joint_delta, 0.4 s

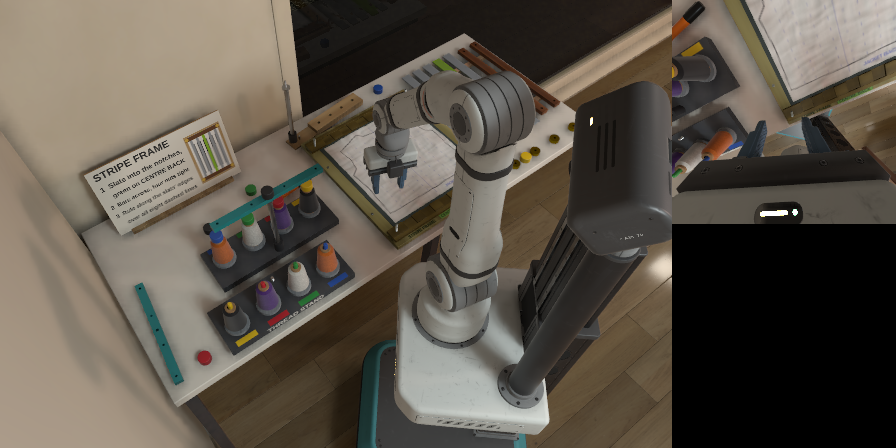R joints 61 0 138 1 43 7, 211 -274 969, 1 1 -100, -94 -35 -1, 50. Torso joints 469. Base. Camera 213 562 1998, 9 -57 -82, -99 -10 -4

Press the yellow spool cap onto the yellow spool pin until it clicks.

R656572455489475455500 B500500500
